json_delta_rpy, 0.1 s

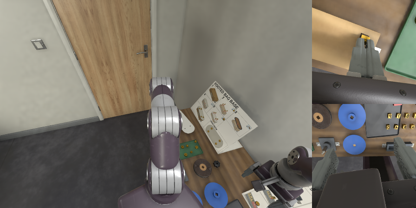R 349 32 341, 0 0 -100, 0 -100 0, 94. L 260 500 63, 29 1 -96, 0 -100 -1, 3. Base. Head 65 46. Camera -24 75 890, 29 62 -72, 90 -43 0

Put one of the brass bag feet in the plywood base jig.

{"left": {"position": {"x": 0.2, "y": 0.1, "z": -1.7}, "grip": 0.00}}
